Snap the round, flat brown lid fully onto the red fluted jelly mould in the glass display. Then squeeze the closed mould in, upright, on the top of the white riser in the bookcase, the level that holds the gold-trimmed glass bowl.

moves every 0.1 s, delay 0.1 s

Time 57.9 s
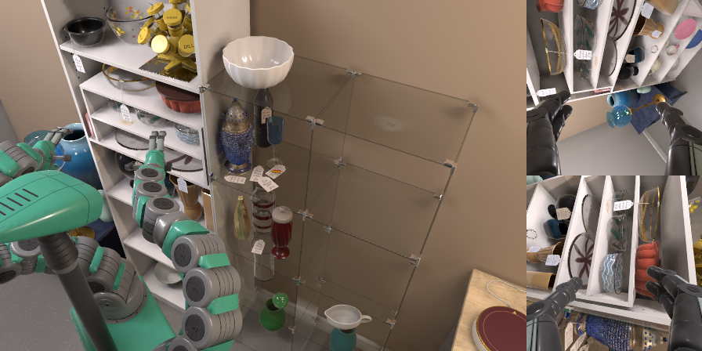C542 R420713516495528596498404527090t500446645i512553647m488553647e463689401 L350708506508557582494582443120t500569646i512432646m488432647e304708422

hold
hold
hold
hold
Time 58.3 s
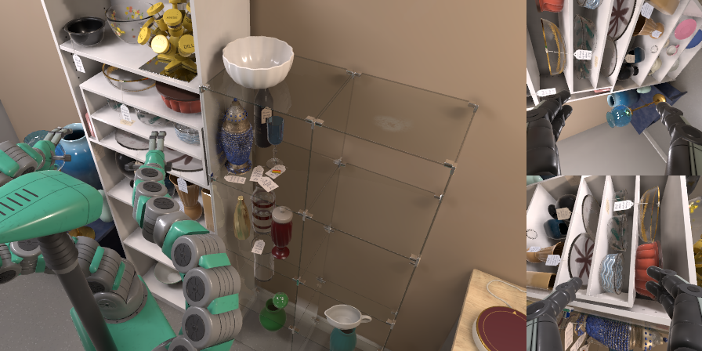C542 R420713516495528596498404528090t500446645i512553647m488553647e463689401 L350708506508557582494582443120t500569646i512432646m488432647e304708422

hold
hold
hold
hold
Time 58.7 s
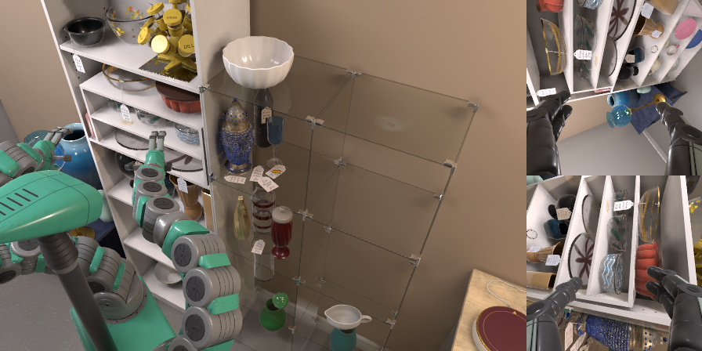C542 R420713516495528596498404528090t500446645i512553647m488553647e463689401 L350708506508557582494582443120t500569646i512432646m488432647e304708422

done
